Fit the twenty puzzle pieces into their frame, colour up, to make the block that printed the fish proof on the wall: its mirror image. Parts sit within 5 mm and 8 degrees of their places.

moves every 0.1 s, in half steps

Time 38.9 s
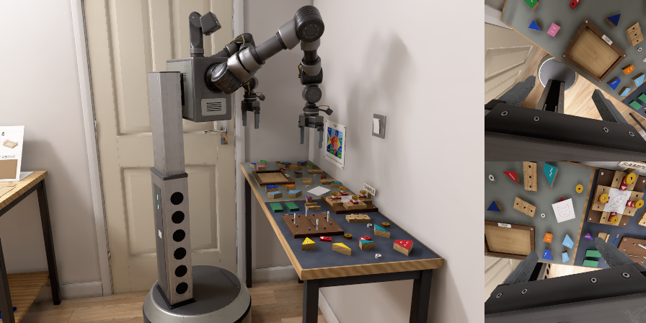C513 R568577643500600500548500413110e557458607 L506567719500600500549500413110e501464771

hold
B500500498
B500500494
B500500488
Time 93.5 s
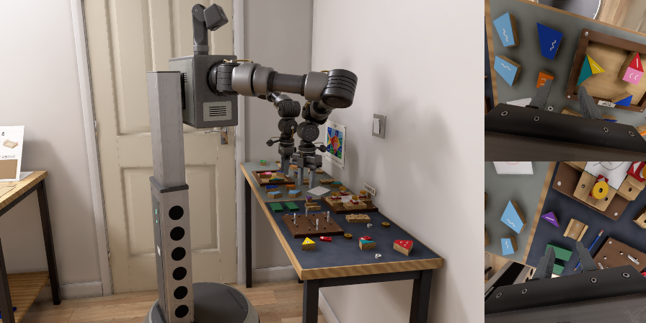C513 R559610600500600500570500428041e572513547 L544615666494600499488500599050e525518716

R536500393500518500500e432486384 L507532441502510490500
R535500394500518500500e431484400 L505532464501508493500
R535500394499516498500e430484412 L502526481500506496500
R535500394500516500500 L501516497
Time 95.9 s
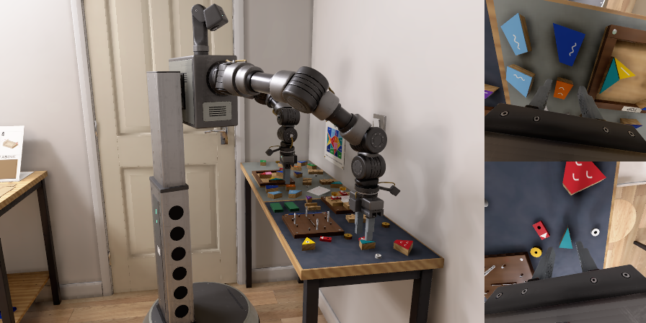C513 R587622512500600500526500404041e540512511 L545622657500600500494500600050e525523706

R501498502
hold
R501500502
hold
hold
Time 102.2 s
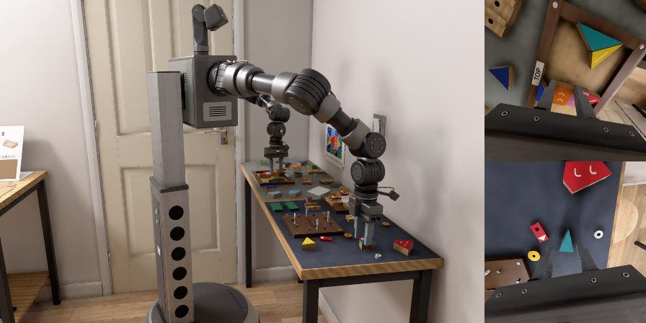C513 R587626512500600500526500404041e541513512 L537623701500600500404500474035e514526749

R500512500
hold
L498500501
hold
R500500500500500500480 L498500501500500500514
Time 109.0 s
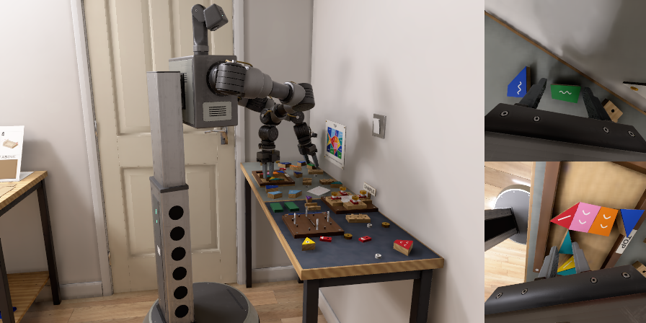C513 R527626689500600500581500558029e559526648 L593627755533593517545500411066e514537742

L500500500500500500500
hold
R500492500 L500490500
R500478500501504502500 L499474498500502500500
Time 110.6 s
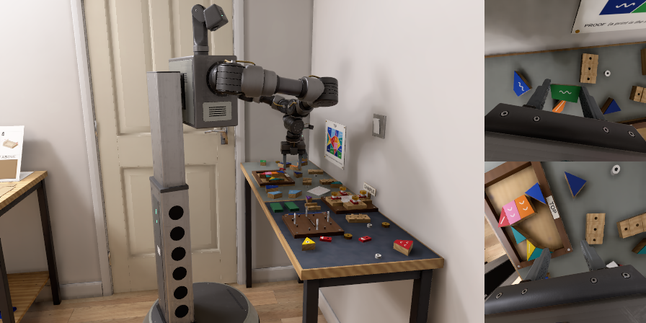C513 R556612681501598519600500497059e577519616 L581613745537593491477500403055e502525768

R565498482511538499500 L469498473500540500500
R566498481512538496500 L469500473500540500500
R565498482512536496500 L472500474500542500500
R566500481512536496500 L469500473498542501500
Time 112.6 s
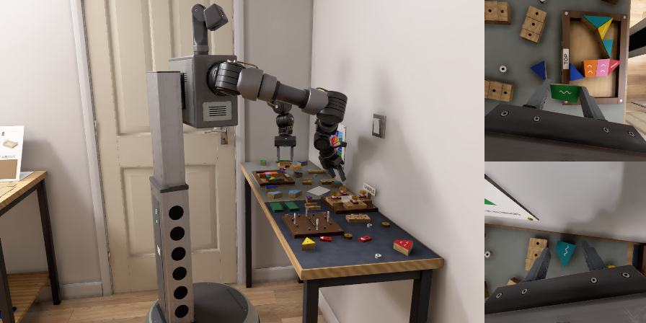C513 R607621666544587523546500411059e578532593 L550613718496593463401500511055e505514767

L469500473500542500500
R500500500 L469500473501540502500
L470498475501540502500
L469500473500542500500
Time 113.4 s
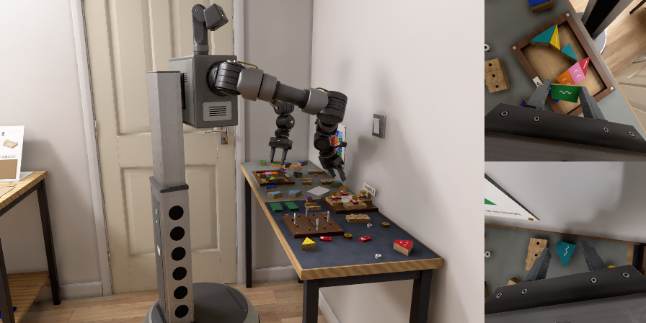C513 R607621666544587523546500411059e578532593 L538613707477593470421500561055e513510756

L470500475500540500500
L469500473500540500500e518498469
L469502473500540500500e514506471
L469502473500540500500e517504467
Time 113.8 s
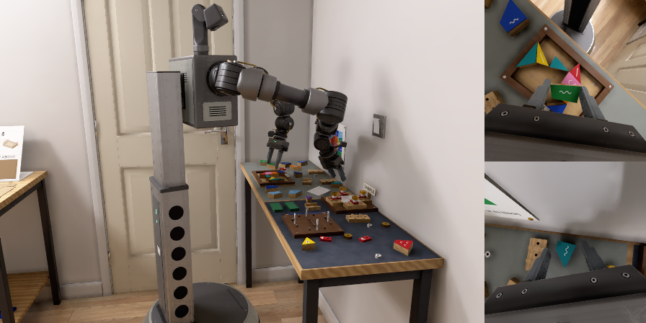C513 R607621666544587523546500411059e578532593 L531613702469593479444500583055e516508749

L469502473500542500500
L469502473500542500500
L469504473500542500500
L472504474500540500500
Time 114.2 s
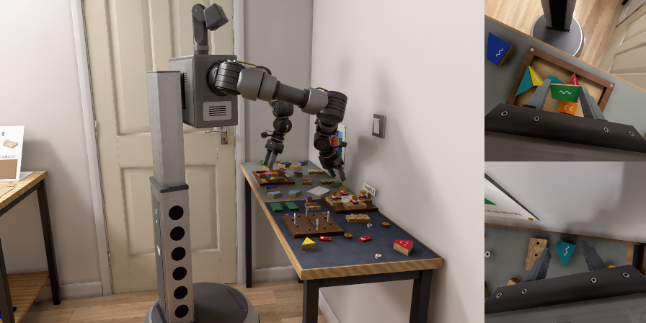C513 R607621666544587523546500411059e578532593 L525614696464593489471501596055e520508741

L472506476501538502500e514510460
L476508478500534500500e511516468
L480510483500528500500e506516475
L487508491500520500500e505512482
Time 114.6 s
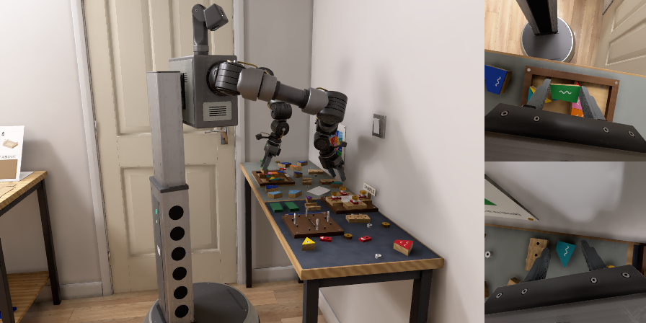C513 R607621666544587523546500411059e578531593 L520615692463593498495500600055e522510734

L493508495500512500500e502512490
hold
L499502498
L500500500500500500500
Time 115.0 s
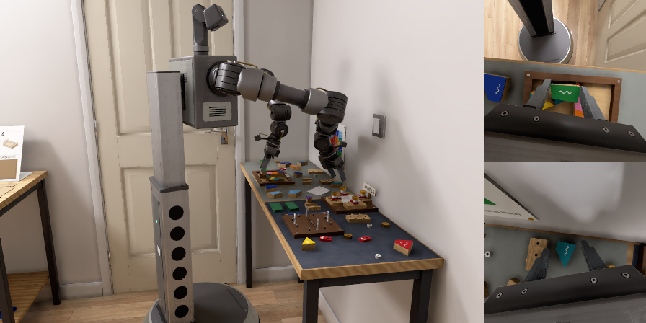C513 R607621666544587523546500411059e578532593 L519617691463593500500500600055e523511732

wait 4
R498500501
hold
hold
hold
L493504499
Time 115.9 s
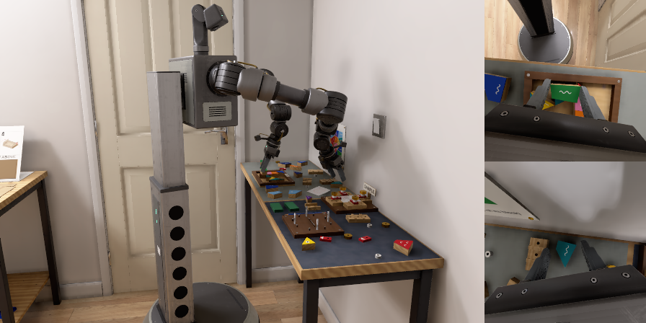C513 R607621666544587523546500411059e578532593 L519617691463593500500500600055e523511732

L490506498
L488506499
L492506497
L495514498
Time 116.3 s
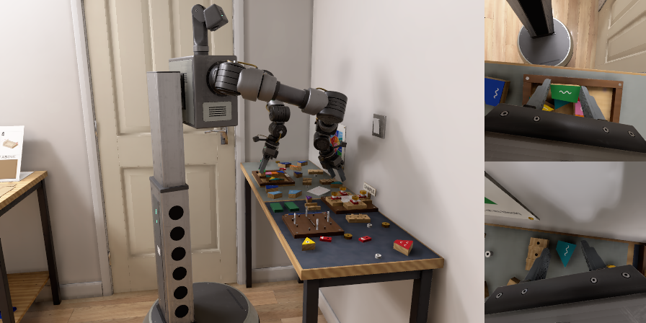C513 R607621666544587523546500411059e578532593 L517618691462593500500500600055e522512733

L499520498
L502516504
L505508506
R500504500 L505504506
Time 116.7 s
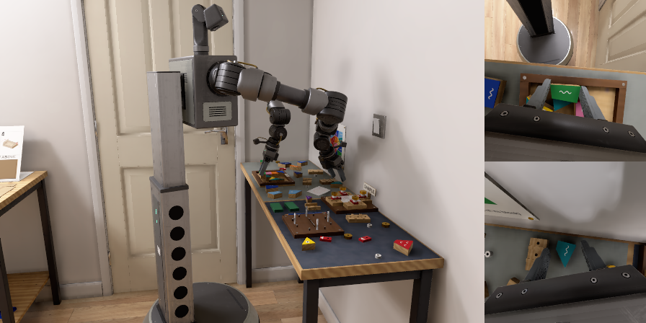C513 R607621666544587523546500411059e578532593 L518621691462593500500500600055e522515732

R500508500 L504504503e497510504
R500516500 L501506502e496520506
R502520499 L500508500e497522504
R500524500 L499508498e498514501
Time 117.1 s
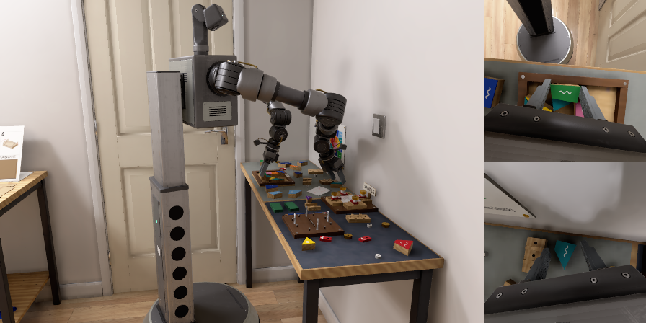C513 R607624666544587523546500411059e577533594 L518622692462593500500501600055e522518733

R500524500 Le501508497
L497502499
R500506500
hold
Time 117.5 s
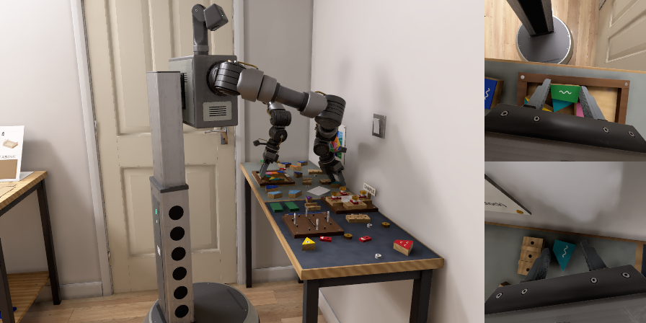C513 R607627666544587523546500411059e577535594 L518623691463593500500500600055e522519733

hold
R498500501
R498500501500500500480 L499500498500500500514
hold
hold
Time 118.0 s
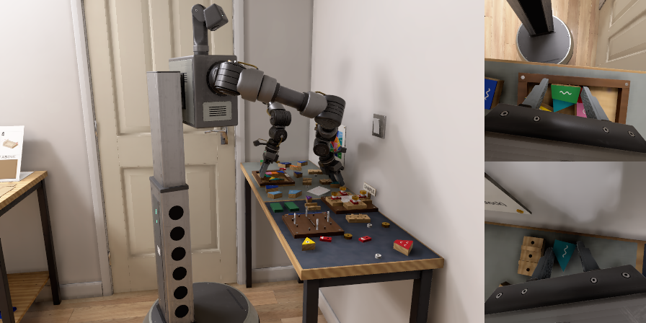C513 R607627666544587523546500411044e577535594 L518623691463593500500500600069e522519733

L498500501
hold
hold
R500490500 L501492502502500499500
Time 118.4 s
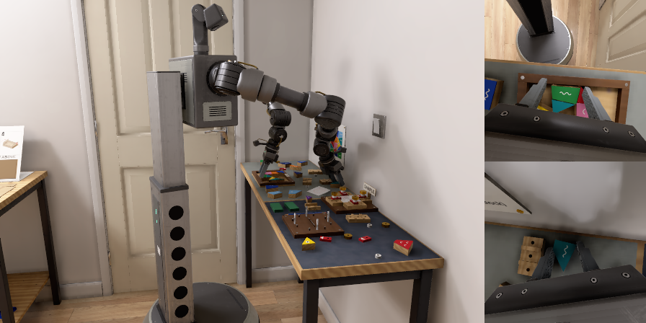C513 R607627666544587523546500411044e577535594 L518623691463593500500500600069e522519733

R498472501 L502476504501500497500
R492456506500492500500 L511460517500500496489
R480452514500480500500 L519454539499498494500
R466456526500470500500e510466493 L532458565500496491500
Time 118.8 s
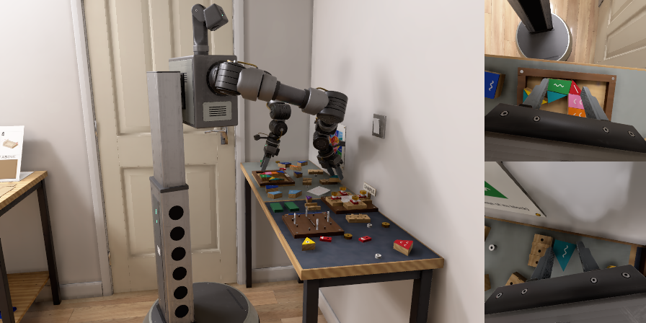C513 R605619668542587527554500416044e578531592 L521615697466594500500500600058e521513738

R451464537500464500500e508470503 L540470581501496488500
R443474544500462500500e504480509 L547480591500498487500
R439482548500460500500e503486514 L549486594500498487500
R437488549500460500500 L550490596500498487500
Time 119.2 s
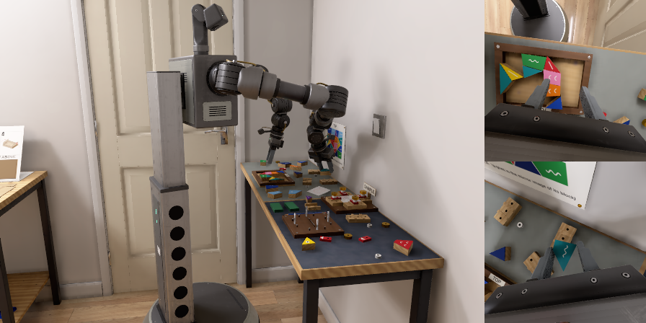C513 R593614677534587537575500433044e579527594 L530611715475597499498500600058e516505750

R435494550500460500500 L550494596500496487500
R437498549500460500500e499502512 L550498596502496486500e469502551
R437500549500460500500e498500528 L550500596502496486500e470508548
R437500549500460500500 L547504595500498487500
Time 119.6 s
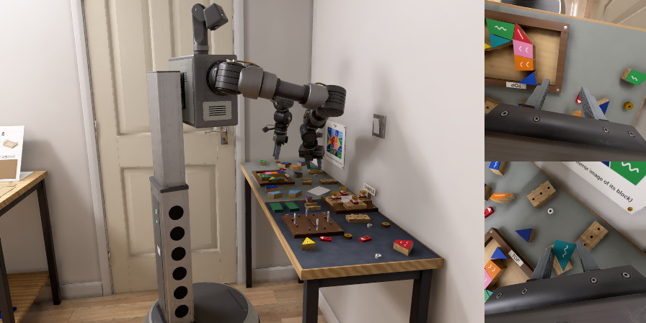C513 R581614687522587545590499457044e579527599 L540611734484599499495500600058e510505760

R437500549498460501500 L550506596500498487500
R439498548501460502500 L551510595502496486500e478520529
R437500549501460502500 L550518593502496486500e480530523
R438500546500462500500 L542526584503498487500
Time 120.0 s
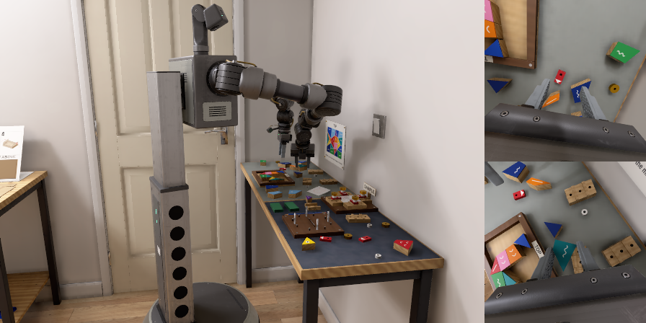C513 R570614695510587549598500480044e578527606 L549613751492600499493500600058e506508766

R436500547500460500500 L537534571501498488500
R437500549500460500500e487494551 L527540551502498490500e493542504
R437500549500460500500e484494554 L517538530501498493500e490544503
R437498549500460500500e483496555 L506528513502498495500
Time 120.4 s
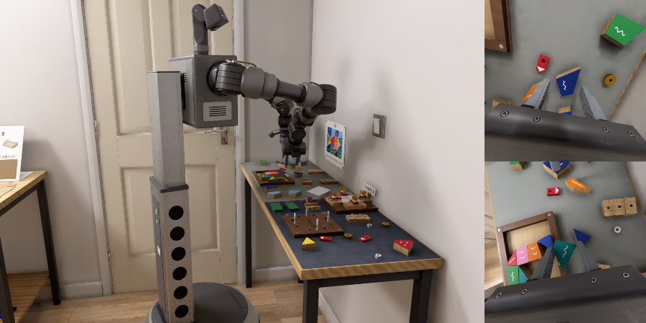C513 R555614707494587549599500512044e575526617 L555621763499600500492500600058e505516766

R438500546500462500500e481496556 L502514504
R436502547500462500500e476496561
R438504546500462500500e473498562
R440506545501462502500e470500562
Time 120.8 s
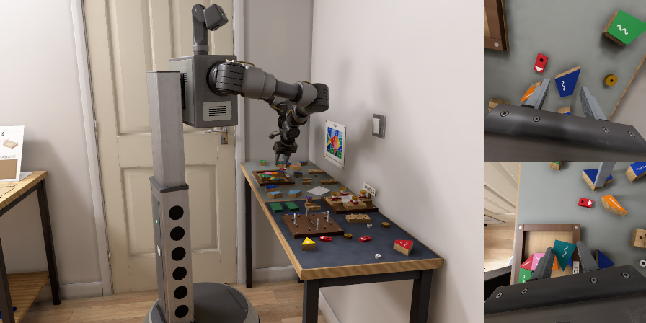C513 R544614715482587546594500535044e571526629 L556622763500600500491500600058e505517766

R446510540500466500500
R460510531500472500500
R470514521500480500500
R486512512500488500500
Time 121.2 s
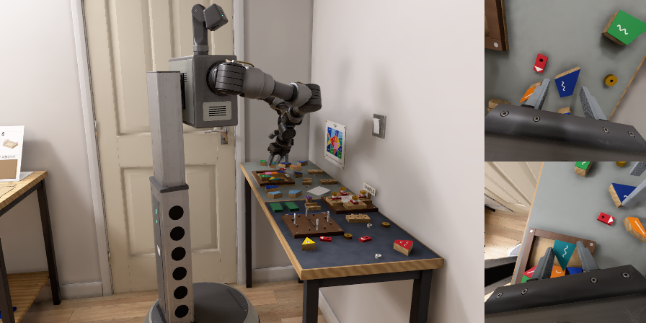C513 R535617722472587541584500555044e565526639 L556622763500600500491500600058e505517766

hold
R500500500
hold
hold
R500504500
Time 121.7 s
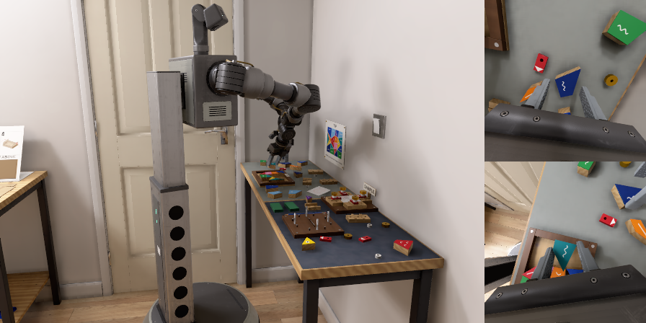C513 R534617723472587541583500556044e564527640 L556622763500600500491500600058e505517766

R502508499
R501516497
R501520497
R501518497 L500506500
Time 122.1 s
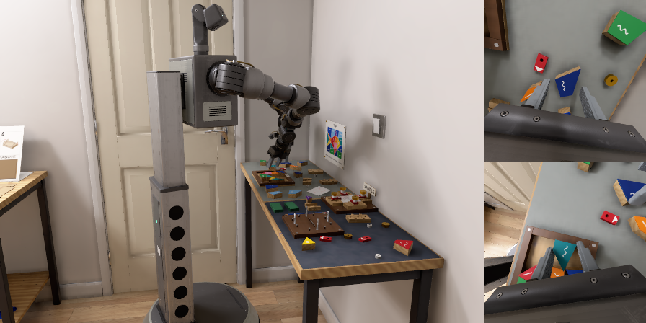C513 R535621722472587541583500555044e564529640 L556622763500600500491500600058e505517766

R503512496 L498512501
R503510496 L498518501
R502514499 L500518500
R500516500 L502516499
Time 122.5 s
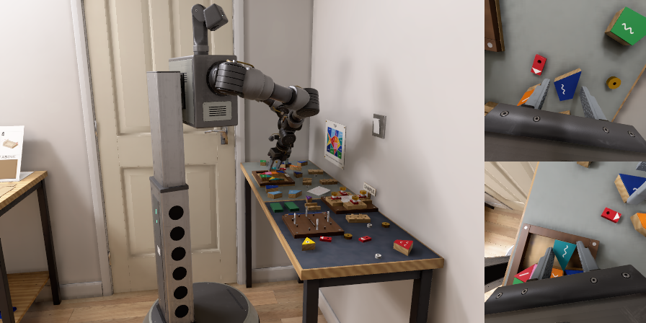C513 R535623722472587541583500555044e563531640 L556625763500600500491500600058e505520765

R498514501 L500514500
R498508501
R500504500 L500504500
hold
